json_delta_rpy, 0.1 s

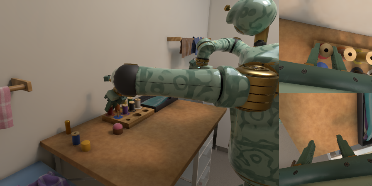R 387 -205 1002, 14 0 -99, 99 -1 14, 55. L 686 168 923, 58 -1 -81, -2 -100 0, 29. Base. Camera 48 774 1238, 58 -77 -26, -80 -60 -1

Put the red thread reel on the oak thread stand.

{"left": {"position": {"x": -0.4, "y": 0.0, "z": 1.0}, "rotation": {"roll": 0.0, "pitch": 0.0, "yaw": -0.3}, "grip": 0.35}}
